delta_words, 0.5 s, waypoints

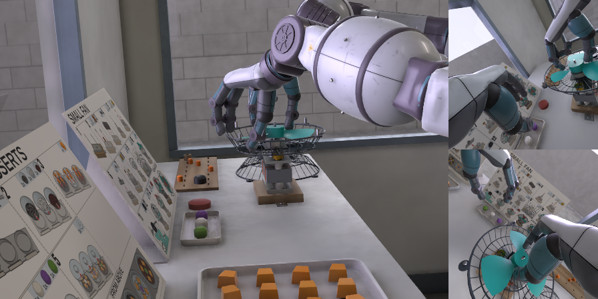R 98 218 1338, -1 100 0, -97 -1 -25, 31, tips 21 22 154, 21 94 155, 9 54 93. L 18 202 1150, -24 94 25, 64 35 -69, 54, tips 22 -21 153, 34 -95 155, 9 -95 155. Base. Camera 386, -1 20 98, 100 5 0

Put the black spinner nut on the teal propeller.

R left 23 up 34 away 15 tipaway 0 close 12t501507500i501493500m500500500 L right 0 tipaway 0t501500500i500500500m500499500 B500500500
